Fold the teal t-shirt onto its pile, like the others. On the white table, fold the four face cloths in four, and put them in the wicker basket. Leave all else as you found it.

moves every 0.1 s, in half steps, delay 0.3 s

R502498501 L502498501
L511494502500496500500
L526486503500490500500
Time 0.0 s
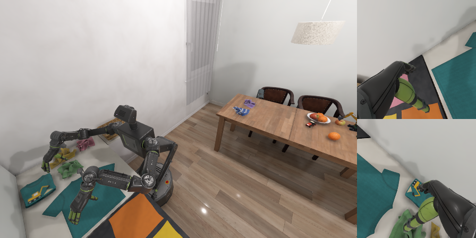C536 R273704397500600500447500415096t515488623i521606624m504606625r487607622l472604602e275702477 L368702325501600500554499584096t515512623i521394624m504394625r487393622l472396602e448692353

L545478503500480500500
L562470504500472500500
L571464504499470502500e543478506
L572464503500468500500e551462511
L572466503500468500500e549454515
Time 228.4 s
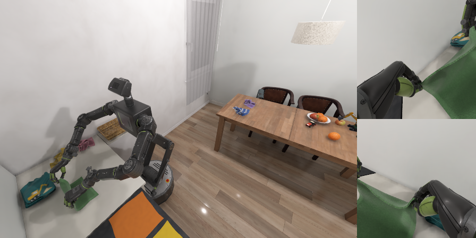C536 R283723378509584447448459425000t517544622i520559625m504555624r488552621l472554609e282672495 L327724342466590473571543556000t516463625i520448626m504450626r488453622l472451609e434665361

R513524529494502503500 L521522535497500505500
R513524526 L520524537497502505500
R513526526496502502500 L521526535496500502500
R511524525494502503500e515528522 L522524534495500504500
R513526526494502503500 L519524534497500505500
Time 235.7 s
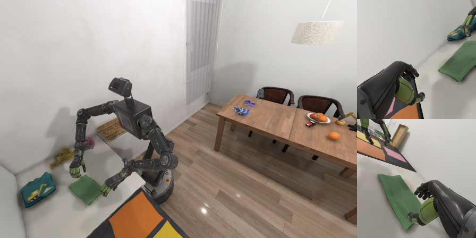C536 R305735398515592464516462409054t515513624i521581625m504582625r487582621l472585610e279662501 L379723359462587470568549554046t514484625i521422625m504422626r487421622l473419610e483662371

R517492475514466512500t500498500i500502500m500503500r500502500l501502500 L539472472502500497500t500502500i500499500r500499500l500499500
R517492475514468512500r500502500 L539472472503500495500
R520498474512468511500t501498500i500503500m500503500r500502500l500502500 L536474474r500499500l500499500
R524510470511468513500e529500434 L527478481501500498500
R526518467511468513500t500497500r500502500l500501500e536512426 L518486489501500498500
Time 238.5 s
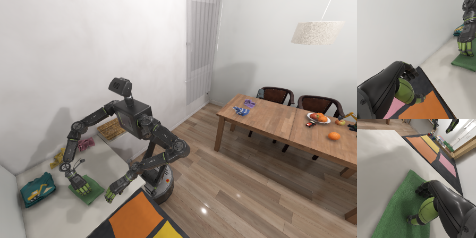C536 R319750379500600500584500445068t515505625i521589625m504589625r487589621l472591609e300663453 L396712346467591474571542556051t515486625i521420625m504420626r487420622l472417610e500650383

Rt501517499i500490499m500495499
Rt501512499m500495499r500497500l500497499
Ri500493500m500493500r500493500l500493500
Rt500502499i500494500m500493500r500491500l500491500
Rt499500500m500494501r500492500l500492500 L500498504
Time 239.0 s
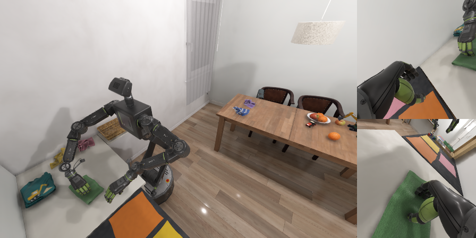C536 R318750379500600500584500445054t515515625i521582625m504586625r487583621l472585610e300663453 L396712346467591474571542556051t515486625i521420625m504420626r487420622l472417610e500650383

Rm500495500r500494500l500494500
R501498503r500495500l500496500
Rl500497500
Rt500499500i500499500m500498500r500497500
R499502502l500498500
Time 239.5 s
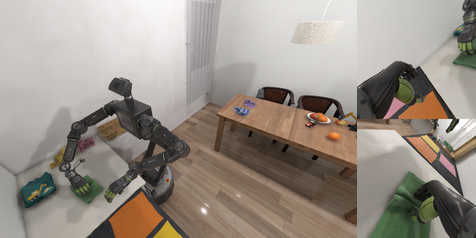C536 R318750379500600500584500445041t515520624i521574625m504577625r487573621l472574609e300663453 L396712346467591474571542556051t515486625i521420625m504420626r487420622l472417610e500650383

R499504502
R501504503t500498500i500501500m500501500r500502500l500502500
Rt500494501i500506501m500506501r500509501l501506501
Rt500490500i500511500m500510500r500514500l500515500
Rt500490500i500512500m500510500r500514500l501512500
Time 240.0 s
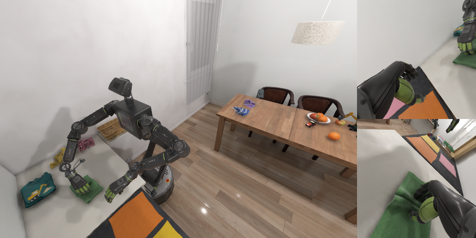C536 R319750379500600500584500445040t515519624i521573625m504574625r487569621l472571609e300663453 L396712346467591474571542556051t515486625i521420625m504420626r487420622l472417610e500650383

Rt500491500i500510500m499509500r500510500
Rt500493500i500507500r500505500l500505499
Rt500494500i501505500m499504501
Rt499500500i501501500m500500501r500498500l499500500
Rt500507500i500498500m500499500r500495500l500496500
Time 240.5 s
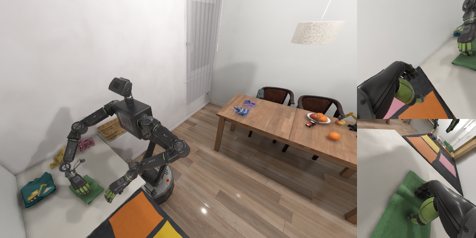C536 R318750379500600500584500445059t515510624i521584625m504584625r487584622l473585610e300663453 L396712346467591474571542556051t515486625i521420625m504420626r487420622l472417610e500650383

Rt501517499i500492500m500496500
Rt501524497i500488499m500494499l500497500
Rt501522496i500488499m500493499r500498500l500498500
Rt501517497i500489499m500492499r500495500l500495500
Rt500508499i500492499m500492500r500492500l500492500
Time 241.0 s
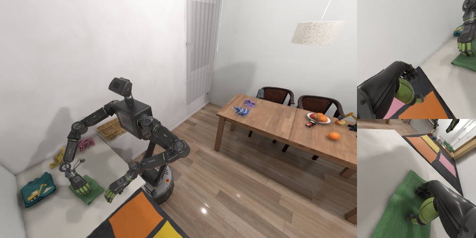C536 R319750379500600500584500445058t515512624i521585625m504586625r487582622l473584609e300663453 L396712346467591474571542556051t515486625i521420625m504420626r487420622l472417610e500650383

Rt500503500r500492500l500492500
Rt500499501i500496500m500495501r500493500l500493500
Rt500497502r500495500l500495500
Ri500499501r500496500
Rt500505499i500495499m500496499r500496500l500497500
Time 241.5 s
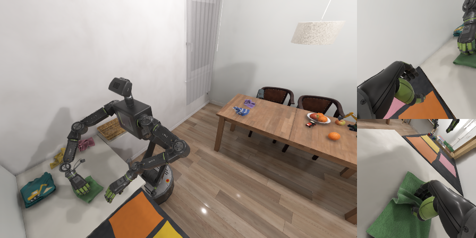C536 R319750379500600500584500445023t516535621i521571624m504575624r487574622l472576609e300663453 L396712346467591474571542556051t515486625i521420625m504420626r487420622l472417610e500650383

Rt501510497i500492499m500495499r500496500l500497500
Rt501513496i500490498m500494499l500497500
Rt501511496m500495499r500497500l500497500
Rt501510497i499493499m500495500
Ri499493499r500497500l500498500
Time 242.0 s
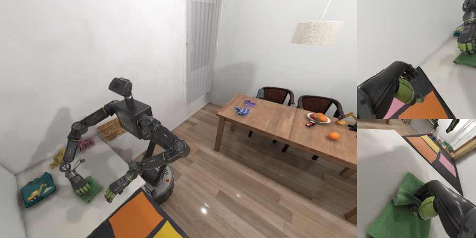C536 R319750379500600500584500445018t516536622i521567624m504570624r487568622l472569609e300663453 L396712346467591474571542556051t515486625i521420625m504420626r487420622l472417610e500650383

Rt501510497i499492498m500496500l500498500
Ri500491498m500495499r500497499l500497500
Rt501511496
Ri500491498r500497500
Rt501512496i500490497m501496499l500498500
hold
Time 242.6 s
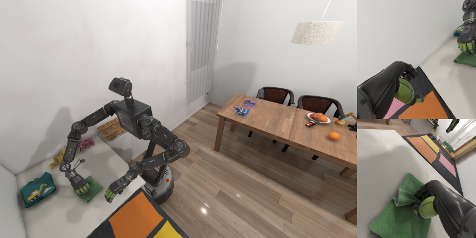C536 R319750379500600500584500446010t516540621i521564625m504565624r487563622l472564609e300663453 L396712346467591474571542556051t515486625i521420625m504420626r487420622l472417610e500650383

Rm500495499
Rr500498499
Rt501512495i499490497m500495499
hold
Rl500499500
hold
Rt501513495
hold
Ri500489497
R498498503
R500490504
R500478504i499489497m500495498r500498500
R499464502
R499458502
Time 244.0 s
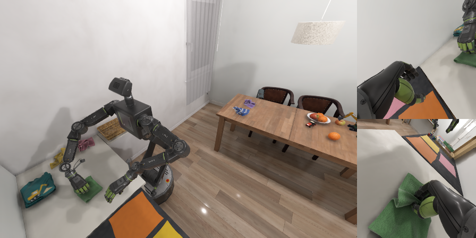C536 R319750378500600500584500446008t516540622i521563625m504563625r487560621l472561609e300663453 L396712346467591474571542556051t515486625i521420625m504420626r487420622l472417610e500650383

R500458504t501514495l501499500
R500464504
R501472503
R501482503 L499498502
Rm501495499
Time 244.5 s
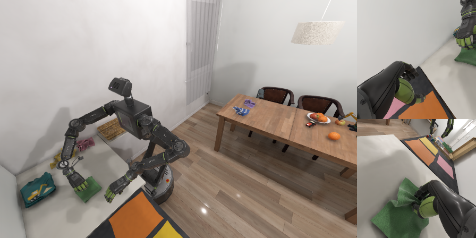C536 R318742379500600500584500445008t516540622i521563625m504563625r487559622l472561609e297656454 L396712346467591474571542556051t515486625i521420625m504420626r487420622l472417610e500650383

Ri500489496
R499498502
Ri499488496m500495498r501498500l500499500
hold
hold
Rt501514494
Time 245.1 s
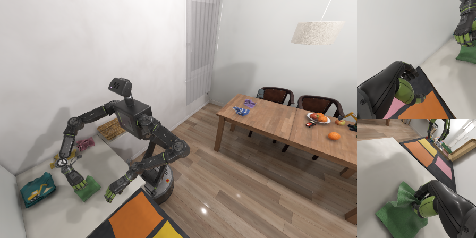C536 R318738379500600500584500445008t516540622i521563625m504562625r487559622l473560609e296653455 L396712346467591474571542556051t515486625i521420625m504420626r487420622l472417610e500650383

R501496503
R501486503
R499474502
R499462502
R501454503
R500448504
R500448504
R499448502
